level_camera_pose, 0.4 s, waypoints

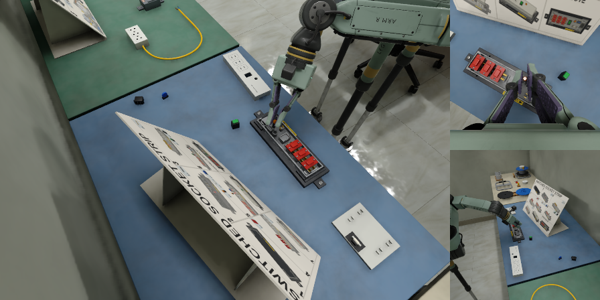R 116 544 411, -28 82 -50, -87 0 49, 8. Base. Camera 632, -2 86 51, 100 2 0
R529636353472582450413500549008 B500500500

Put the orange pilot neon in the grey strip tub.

R531640353472582450413500548000
